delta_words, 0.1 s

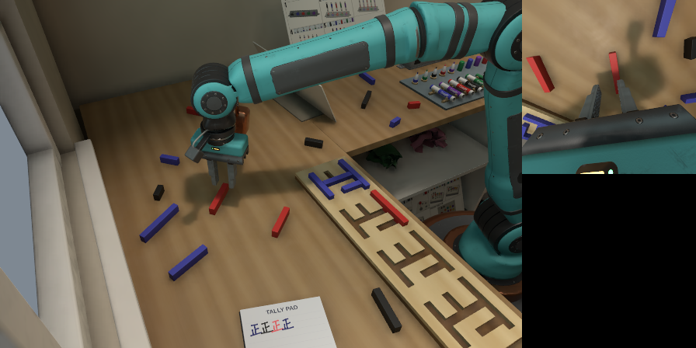R -87 575 639, 1 100 0, -96 1 26, 30. Base. Camera 644, 0 66 75, 100 1 0

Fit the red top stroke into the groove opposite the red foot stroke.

R left 16 down 21 away 1 cw 2 tipleft 1 B500500500
